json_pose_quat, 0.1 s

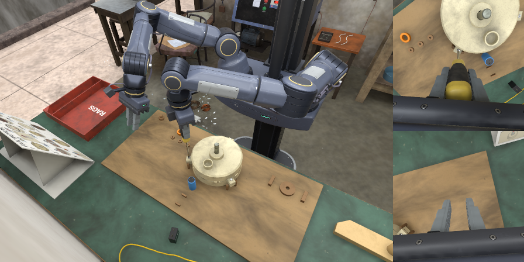R 570 -289 1045, 34 -6 -94, -17 -99 0, 24. L 515 -97 1069, 0 0 -100, 58 82 0, 29. Base. Camera 917 270 1673, -52 -41 -75, -56 83 -7
{"right": {"position": [0.570, -0.289, 1.045], "rotation": [0.015, 0.981, -0.084, 0.176], "gripper": 0.024}, "left": {"position": [0.515, -0.097, 1.069], "rotation": [0.001, -0.304, -0.953, -0.001], "gripper": 0.029}, "base": [0.000, 0.000, 0.000]}

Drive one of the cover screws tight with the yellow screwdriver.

{"left": {"position": [0.516, -0.097, 1.073], "rotation": [0.002, -0.202, -0.979, -0.002], "gripper": 0.000}}
